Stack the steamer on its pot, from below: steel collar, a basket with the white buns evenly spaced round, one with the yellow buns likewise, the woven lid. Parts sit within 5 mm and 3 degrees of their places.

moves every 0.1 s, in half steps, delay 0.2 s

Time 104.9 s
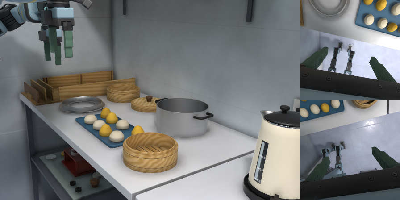C516 R436534486500600499557500418110e401499421 L404555570500600499558499418110e346513620

hold
R500494500e511504496 L500494500e509512505
R498478499e522502493 L498478499e520524507
R498462499501500498500e525490493 L500460500501500498500e524522506
R498450499e518476495 L500450500e524512500
R498446499e513466498 L498448499e519502493
R500452500e510462501 L500452500e516498490
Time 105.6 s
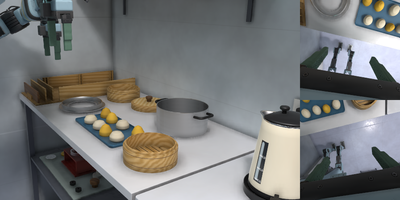C516 R436526486501600500557500418110e405497420 L404546570501600500557499418110e350516621

R502464501e508462499 L502464501e514500491
R503482503499500502500e510472498 L502486501499500502500e514510493
R503498503e508490499 L502502501e508518497
hold
R500502500
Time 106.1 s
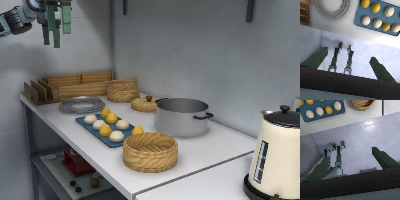C516 R436519487500600499557499418110e407489420 L404539570500600499557499418110e354518619

hold
hold
hold
B502497498
B504494495
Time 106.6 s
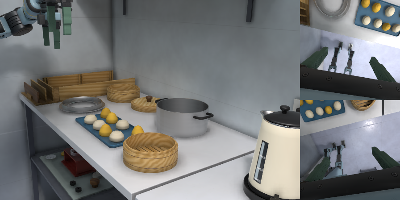C516 R436519487500600499557499418110e407489420 L404539570500600499557499418110e354518619

B506490492
L504500498 B507487490
B509483488
B511480485
B513478483
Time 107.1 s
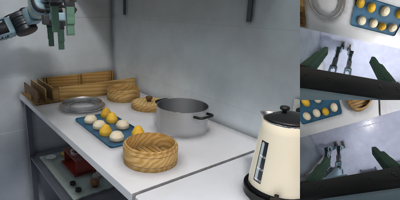C516 R441519481500600499555499416110e409489416 L410539565500600499555499417110e360518616

B514475481
B515472479
B517470477
B518468475
B519465474
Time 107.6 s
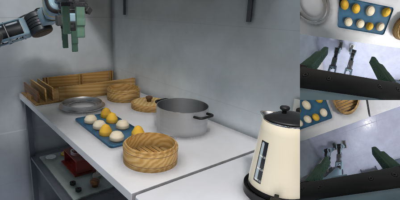C516 R452519465500600499549499413110e416489403 L428539552500600499549499413110e380518606

B520463472
B520463472
B521462471
B521461470
B521460470
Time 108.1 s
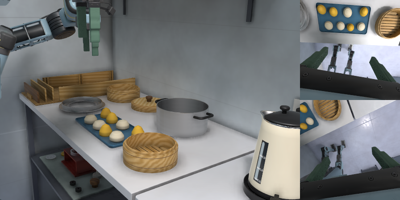C516 R468519438500600499539499408110e425489379 L453539527500600499539499408110e415518585

B521460470
B522461470
B522461470
B521462471
B520463472
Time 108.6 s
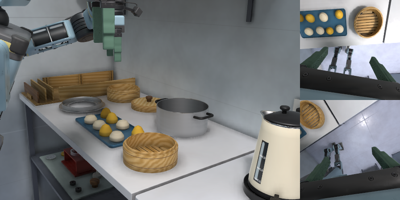C516 R480519410500600499528499404110e431489356 L476539499500600499528499404110e444518561

B519464473
B518466474
B518468476
B517471477
B515473479
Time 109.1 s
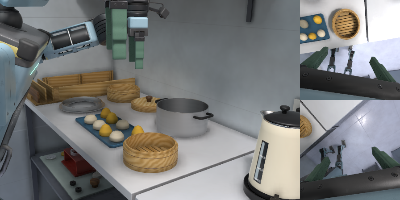C516 R488519383500600499518500402110e434489334 L493539472500600499518499402110e468518537

B513475481
B512478484
B511482486
B509485488
B507488490
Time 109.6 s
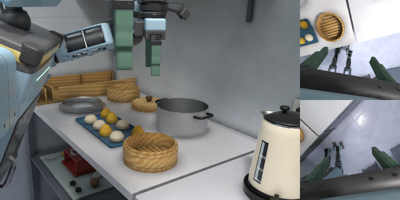C516 R492519364500600500511500401110e435489320 L503539453500600499512499401110e482518520

B505491493
B503494496
hold
hold
hold
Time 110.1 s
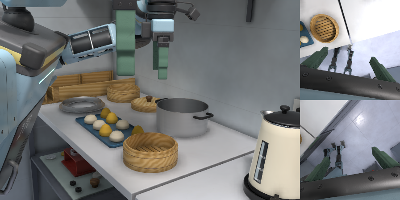C516 R493519358500600500509500400110e435489315 L506539447500600499509499400110e487518514

L486510528e494492537
L475522555e482484578
Re497496500 L465528579500496500500e468474603
L459528589500494500500e455468609
L456530595500494500500e443468610
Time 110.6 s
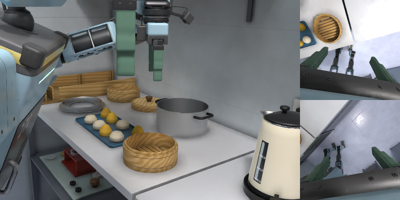C516 R493519359500600500509500400110e435489315 L503542455500600499509499400110e485517522

L456526595500492500460e439478603
L456526595500490503460e440500599
L456530595500490503460
L456526595500490500466
L455524596500490500500
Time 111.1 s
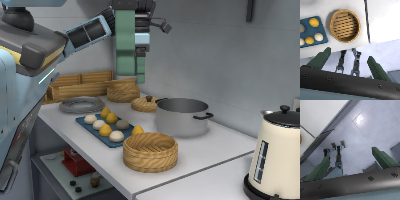C516 R493519359500600500509500400110e435489315 L490551483500600499518499402082e467513556

L455524596502490501500
L456526595502490501500
L456526595502490501500
L458526596502490501500e398534562
L456526595500490500500
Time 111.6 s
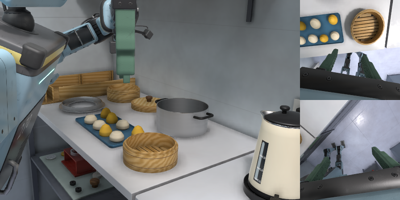C516 R493519359500600500509500400110e435489315 L479557507500600499526499404062e451521574

L456526595500490500500
L456526595502490501500
L456528595502490501500
L456530595502490501500
L455530594502490501500
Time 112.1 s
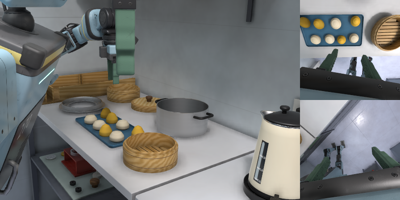C516 R493519359500600500509500400110e435489315 L467564533500600499535499406062e421532587

L456532592500490500500
L458534593500490500500e400530487
L458536593502490501500e408530480
L458538591502490501500e412514476
L458540591500490500500e419490471
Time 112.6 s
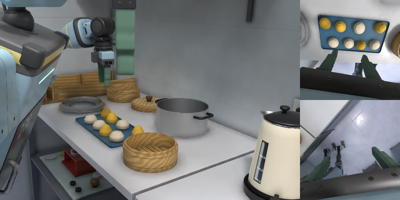C516 R493519359500600499509500400110e435489315 L454574561500600499545499411062e385543586

L460542590501490498500
L459546589503490500500
L460548588503490500500
L462552586500490500500
L461556583500492500500e478506486
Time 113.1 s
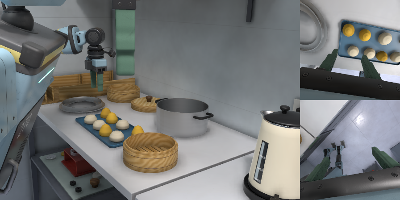C516 R493519359500600499509499400110e435489315 L444585583500600499552499415062e369542580

L464558580500494500500e481512488
L467558574501494498500
L474550560
L480542544
L489524525
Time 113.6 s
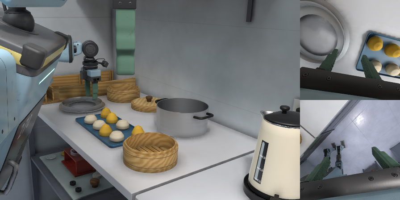C516 R493519359500600499509499400110e435489315 L434602606501600499558499418062e363543576

hold
L500500500
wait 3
L501500498
hold
L503500500
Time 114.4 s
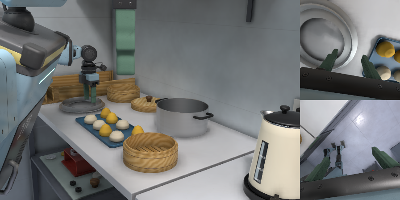C516 R493519359500600499509499400110e435489315 L432605609501600500558499418062e363543576

hold
hold
hold
L498530499502500501500
L497560497502500501490e507508504
L498562499e507512504
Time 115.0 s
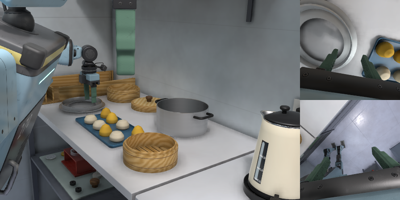C516 R493519359500600499509499400110e435489315 L433605609501600500558499418062e363543576

L500548500500500500500e507508504
L500526500
hold
hold
L497500500500500500460
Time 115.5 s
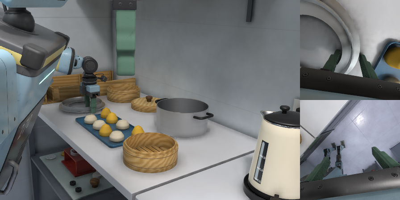C516 R493519359500600499509499400110e435489316 L432618609500600500558500418052e364544577

L499500502500500500460
L500500500500500500460
L501500498500500500460
L501496498
L505474497
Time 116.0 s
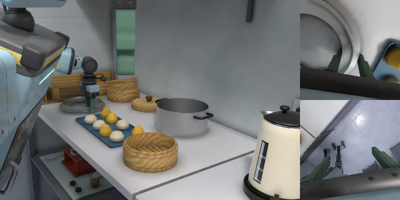C516 R493519359500600499509499400110e435489316 L432618609500600500558500419041e364544577

L512448492500502500500
L531434477502508501500
L553430461502514501500e521498513
L568438450500522500500e538504520
L576450447500528500500
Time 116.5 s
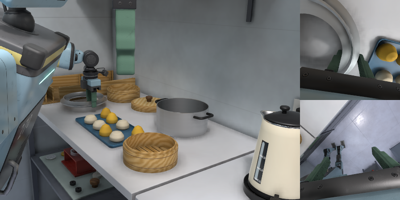C516 R493519359500600499509499400110e435489315 L437607605500600500555500416041e366543578

L579460444502530501500
L580462442502530501500
L580468440500530500500
L583470439500530500500
L581474441500530500500
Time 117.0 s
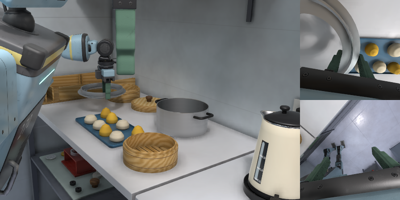C516 R493519359500600499509499400110e435489316 L456595592500600500534500406041e379542584

L584478441500530500500
L584480441501530498500
L583482439501530498500
L584484438501530498500
L584488438500528500500e599486494
